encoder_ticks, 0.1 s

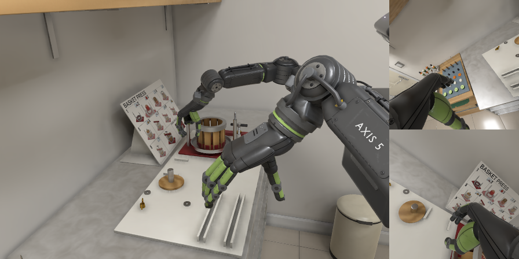R joints 107 57 -107 88 74 -68 52, 573 -362 165, -9 2 -100, 95 -30 -9, 40, tips 15 19 125, 24 74 126, 6 74 125, -10 40 66, -21 39 59. L joints 112 65 -73 124 87 -96 58, 405 247 318, 0 -1 -100, -100 -1 0, 96, tips 15 12 123, 21 -106 124, 4 -106 125, -13 -107 122, -28 -104 102. Torso joints 426. Base. Camera 436 693 626, 10 -92 -39, -99 -10 -4
3269,2701,836,3053,2894,1277,2644,40,15,19,125,24,74,126,6,74,125,-10,40,66,-21,39,59,3324,2786,1214,3455,3034,954,2711,96,15,12,123,21,-106,124,4,-106,125,-13,-107,122,-28,-104,102,426,0,0,2048

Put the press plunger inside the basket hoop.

3238,2641,836,3044,2882,1339,2633,40,15,19,125,24,75,126,6,74,125,-10,40,66,-22,39,59,3325,2786,1215,3454,3035,953,2711,96,15,12,123,21,-106,124,4,-106,125,-13,-107,122,-28,-104,102,425,0,0,2048
